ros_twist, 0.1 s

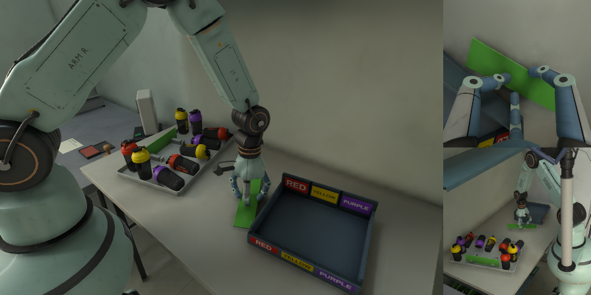R 399 -196 22, -6 -2 -100, 88 47 -6, 41, tips 0 -21 143, 30 12 146, -30 12 146. Base. Camera -32 -512 516, 62 59 -51, 67 -74 -5

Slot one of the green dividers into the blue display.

twist: {linear: {x: 0.000, y: 0.000, z: 0.045}, angular: {x: 0.00, y: 0.00, z: 0.00}}
gripper: {position: 0.027}
thumb: {thumb_x: 0.000, thumb_y: 0.000, thumb_z: 0.000}
index: {index_x: 0.000, index_y: 0.000, index_z: 0.000}
middle: {middle_x: 0.000, middle_y: 0.000, middle_z: 0.000}
cmd_vel: {linear: {x: 0.000, y: 0.000}, angular: {z: 0.00}}
